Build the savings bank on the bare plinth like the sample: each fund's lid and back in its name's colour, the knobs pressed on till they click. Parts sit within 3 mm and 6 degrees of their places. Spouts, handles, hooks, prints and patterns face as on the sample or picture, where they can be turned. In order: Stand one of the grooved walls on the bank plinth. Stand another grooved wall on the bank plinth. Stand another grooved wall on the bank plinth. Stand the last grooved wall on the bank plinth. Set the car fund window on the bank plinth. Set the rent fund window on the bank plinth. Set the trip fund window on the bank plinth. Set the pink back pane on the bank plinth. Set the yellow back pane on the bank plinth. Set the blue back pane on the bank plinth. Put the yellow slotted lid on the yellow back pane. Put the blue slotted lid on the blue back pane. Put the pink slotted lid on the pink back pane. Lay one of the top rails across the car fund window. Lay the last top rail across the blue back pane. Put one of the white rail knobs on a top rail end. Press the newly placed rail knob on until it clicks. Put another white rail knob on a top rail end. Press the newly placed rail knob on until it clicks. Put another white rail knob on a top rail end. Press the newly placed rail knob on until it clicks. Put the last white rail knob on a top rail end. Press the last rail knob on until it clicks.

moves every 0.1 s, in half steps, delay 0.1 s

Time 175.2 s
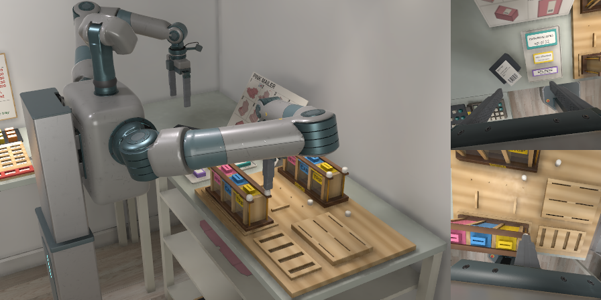C527 R533725620500600500546500411000e552640539 L455701749500600500546500411128e371619756

R500516497
R498518496
R498522496
R498528496
R500532497
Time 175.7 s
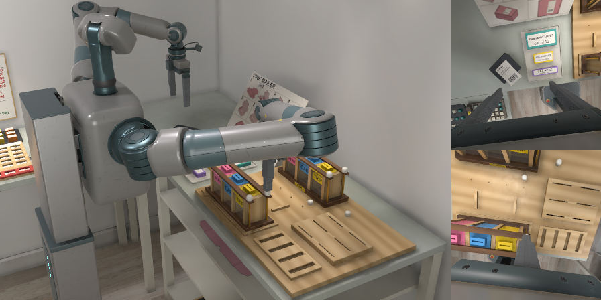C527 R532727620501600500546500411000e553641539 L454701749500600500546500411128e371619756

R499534494
hold
hold
hold
R499522494e502506501
R499508494e500498500
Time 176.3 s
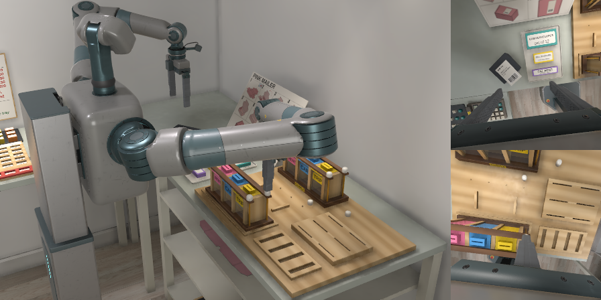C527 R533727620501600500546500411000e553642539 L454701749500600500546500411128e371619756

R501488496e498486496
R505470496
R523466499
R544474505
R573502512
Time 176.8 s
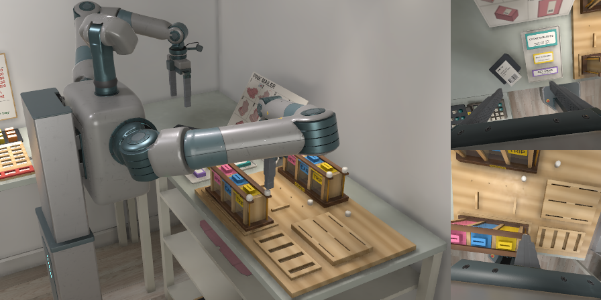C527 R534724620500600500546500411000e552639539 L455701749500600500546500411128e371619756

R600528516503500500534
R616546518e508536516
R621556518e509538522
R623558519
R623560519
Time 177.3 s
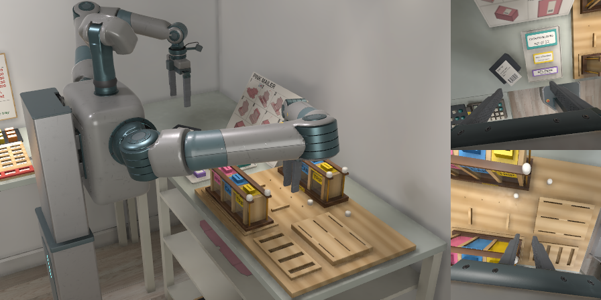C527 R554729624499600500546501411034e553644540 L455701749500600500546500411128e371619756

R623562519500498497500
R623562519
R622562520
R622560520
R615556520
